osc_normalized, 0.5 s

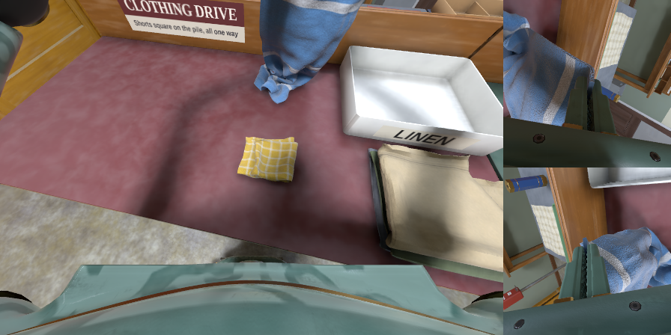R 680 -265 290, 70 -15 -69, -69 7 -72, 3. L 722 -41 294, 78 -14 -61, 60 -13 79, 3. Base. Head 0 62. Camera 199 -1 404, 47 0 -88, 0 -100 0

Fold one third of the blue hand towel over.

[-0.004, -0.003, 0.094, 0.058, -0.112, -0.043, 0.94, 0.000, 0.005, 0.073, 0.012, 0.051, -0.001, 1.00, 0.000, 0.000, 0.000, 0.000, 0.000]
